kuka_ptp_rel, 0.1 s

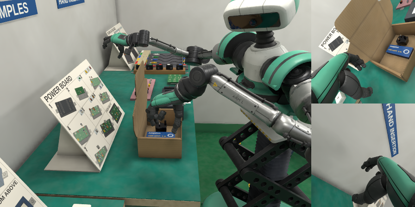R joints 59 62 -29 104 5 -79 39, 624 -494 240, 33 -62 -72, 75 -29 59, 73, tips 15 3 125, 24 91 125, 6 91 125, -10 40 66, -22 39 59. L joints 71 74 -42 127 86 -67 6, 476 189 166, 12 -3 -99, -72 69 -11, 55, tips 15 -12 125, 24 -82 125, 6 -82 126, -10 -41 66, -21 -39 59. Torso joints 180. Base. Camera 598 902 571, -12 -90 -42, -99 15 -3

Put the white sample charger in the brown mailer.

R: PTP_REL {A1 0.31, A2 -0.12, A3 0.35, A4 0.12, A5 4.08, A6 -4.09, A7 4.06}
R: GRIP(73.0)
L: PTP_REL {A1 -0.09, A2 0.02, A3 -0.05, A4 -0.01, A5 -0.05, A6 0.09, A7 -0.03}
L: GRIP(54.8)
